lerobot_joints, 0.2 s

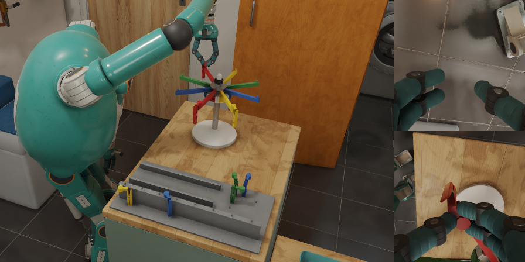R joints 129 31 -87 70 -64 99 -93, 476 7 1138, 2 -15 -99, 93 -37 7, 2, tips 0 -10 144, 12 5 145, -12 13 146. L joints 17 39 -89 58 -148 18 -47, 66 331 372, -7 -6 -100, -36 -93 9, 30, tips 0 24 146, 12 -23 147, -12 -23 147. Torso joints 469. Base. Camera 132 -1375 1829, 19 79 -58, 98 -20 5
{"right_j1.pos": 128.9, "right_j2.pos": 30.9, "right_j3.pos": -87.0, "right_j4.pos": 70.2, "right_j5.pos": -64.4, "right_j6.pos": 99.3, "right_j7.pos": -93.2, "right_grip.pos": 1, "right_thumb_x.pos": 0.0, "right_thumb_y.pos": -9.8, "right_thumb_z.pos": 144.0, "right_index_x.pos": 11.5, "right_index_y.pos": 5.1, "right_index_z.pos": 145.3, "right_middle_x.pos": -11.5, "right_middle_y.pos": 12.5, "right_middle_z.pos": 146.0, "left_j1.pos": 17.1, "left_j2.pos": 38.9, "left_j3.pos": -88.6, "left_j4.pos": 57.8, "left_j5.pos": -148.2, "left_j6.pos": 17.9, "left_j7.pos": -47.4, "left_grip.pos": 24, "left_thumb_x.pos": 0.0, "left_thumb_y.pos": 24.0, "left_thumb_z.pos": 145.8, "left_index_x.pos": 11.5, "left_index_y.pos": -22.7, "left_index_z.pos": 146.7, "left_middle_x.pos": -11.5, "left_middle_y.pos": -22.7, "left_middle_z.pos": 146.7, "t1.pos": 468.6, "forward.pos": 0.0, "left.pos": 0.0, "turn_left.pos": 0.0}

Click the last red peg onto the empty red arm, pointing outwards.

{"right_j1.pos": 127.0, "right_j2.pos": 34.8, "right_j3.pos": -85.7, "right_j4.pos": 75.1, "right_j5.pos": -64.2, "right_j6.pos": 94.5, "right_j7.pos": -90.0, "right_grip.pos": 0, "right_thumb_x.pos": 0.0, "right_thumb_y.pos": 18.2, "right_thumb_z.pos": 127.2, "right_index_x.pos": 11.5, "right_index_y.pos": -13.8, "right_index_z.pos": 135.3, "right_middle_x.pos": -11.5, "right_middle_y.pos": -14.8, "right_middle_z.pos": 131.7, "left_j1.pos": 17.2, "left_j2.pos": 39.0, "left_j3.pos": -88.5, "left_j4.pos": 58.1, "left_j5.pos": -148.4, "left_j6.pos": 18.2, "left_j7.pos": -47.3, "left_grip.pos": 24, "left_thumb_x.pos": 0.0, "left_thumb_y.pos": 24.0, "left_thumb_z.pos": 145.8, "left_index_x.pos": 11.5, "left_index_y.pos": -22.6, "left_index_z.pos": 147.0, "left_middle_x.pos": -11.5, "left_middle_y.pos": -22.6, "left_middle_z.pos": 147.0, "t1.pos": 468.3, "forward.pos": 0.0, "left.pos": 0.0, "turn_left.pos": 0.0}
